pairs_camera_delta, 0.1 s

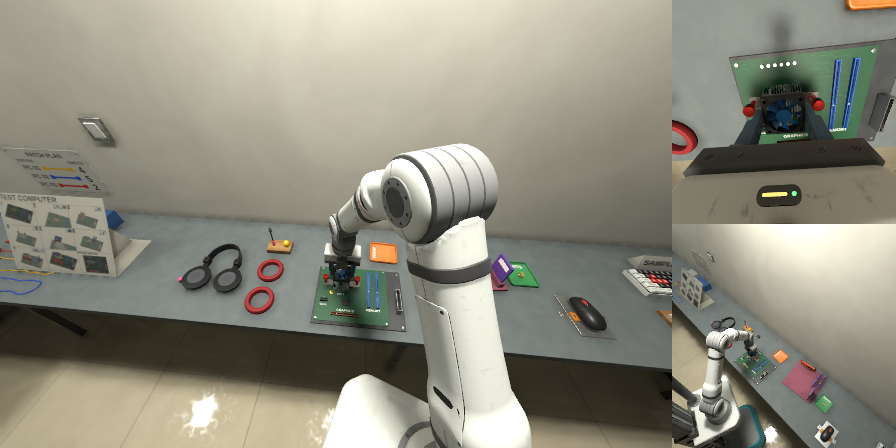R 21 165 765, 0 73 68, 99 7 -8, 58. Head 24 43. Camera 735, 0 -73 -68

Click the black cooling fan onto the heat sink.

position x=-1 y=+5 z=+5 rotation rx=-0.5 ry=+0.3 rz=-0.3 grip=-10
